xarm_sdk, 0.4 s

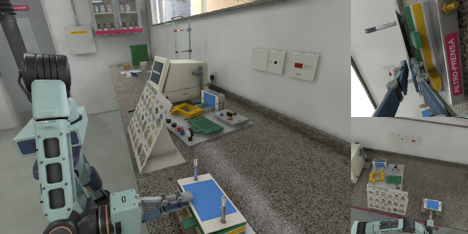R 384 -513 94, 99 2 -11, -11 0 -99, 9. Base. Camera 269 -865 498, 27 87 -41, 95 -32 -7
arm.set_servo_cartesian([384.0, -512.6, 94.1, -96.4, 0.1, -88.9])
arm.set_gripper_position(55)
base.move(0.0, 0.0, 0.0)

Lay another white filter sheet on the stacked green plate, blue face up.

arm.set_servo_cartesian([358.7, -495.3, 119.2, -101.3, -0.4, -85.1])
arm.set_gripper_position(80)
base.move(-0.1, 0.0, 0.0)
